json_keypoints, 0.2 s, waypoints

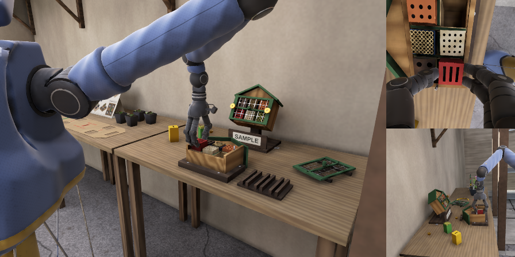R 392 -579 119, 0 -1 -100, -84 54 0, 44, tips 0 -34 176, 15 33 178, -15 33 178. Base. Camera -648 -688 480, 95 12 -28, 13 -99 -1
{"arm": {"points": [393.0, -578.6, 238.9, 419.5, -596.4, 118.9, 365.4, -562.1, 118.9], "thumb": [0.0, -33.5, 176.2], "index": [15.2, 33.0, 178.2], "middle": [-15.2, 33.1, 177.8]}, "base": [0.0, 0.0, 0.000]}

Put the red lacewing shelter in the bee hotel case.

{"arm": {"points": [392.4, -579.1, 237.4, 413.3, -593.3, 117.4, 370.6, -566.2, 117.4], "thumb": [0.0, -34.5, 176.2], "index": [15.2, 32.0, 178.2], "middle": [-15.2, 32.1, 177.8]}}
